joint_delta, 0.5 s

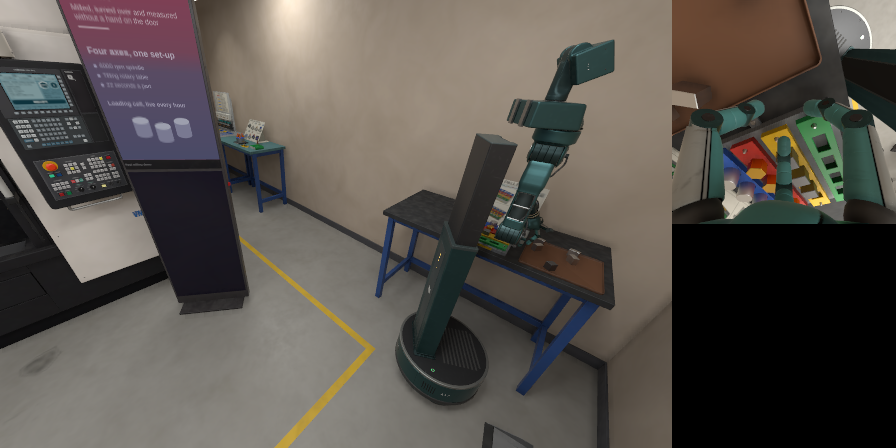R joints -61 -14 128 -33 -90 -130, 252 183 82, 0 -1 -100, -100 -6 0, 54, tips 0 -35 152, 30 18 152, -31 18 153. Torso joints 824. Base. Camera -509 -1096 775, -17 85 -50, 97 22 4

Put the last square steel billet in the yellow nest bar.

R796529459574587376501t500500500i500500500m499501500 B500500500
